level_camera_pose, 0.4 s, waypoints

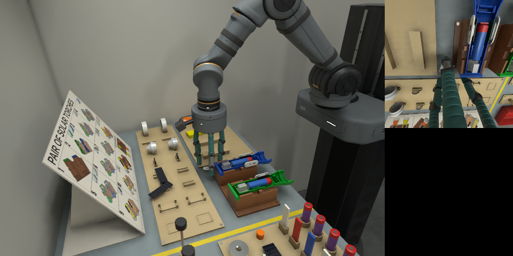R 30 486 649, 0 100 0, 88 0 -47, 62. Base. Camera 1324, -3 48 88, 100 6 0
R507622412500600500588500453062 B500500500

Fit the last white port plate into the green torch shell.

R507627412500600500588500453062
